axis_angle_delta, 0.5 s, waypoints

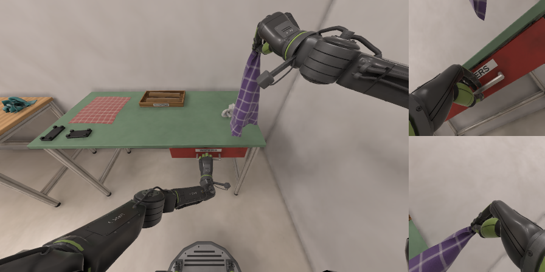R 588 -163 1348, 87 1 -50, 44 45 78, 0, tips 14 44 124, 21 49 125, 3 52 126, -13 47 121, -27 49 109. L 587 -27 761, 77 1 -64, -64 1 -77, 14, tips 15 -31 125, 21 -60 125, 4 -60 126, -13 -58 122, -28 -58 109. Base. Head 0 45. Camera 105 -2 1450, 71 0 -71, 0 -100 0

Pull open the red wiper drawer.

right position: 0.0 0.0 0.0; rotation: -0.99 0.12 0.00 0.1; thumb: 0.5 2.9 -1.5; index: -0.2 -1.6 -0.7; middle: 0.1 -0.9 -0.5; ring: 0.0 0.0 0.0; little: 0.0 0.0 0.0
left position: 0.0 0.0 -0.1; rotation: -0.41 0.80 0.44 0.1; gripper: 0.0; thumb: 0.3 -3.1 -1.3; index: -0.1 1.5 -0.6; middle: 0.1 1.0 -0.4; ring: 0.0 0.4 -0.2; little: 0.1 0.2 0.0
base: 0.0 0.0 0.0
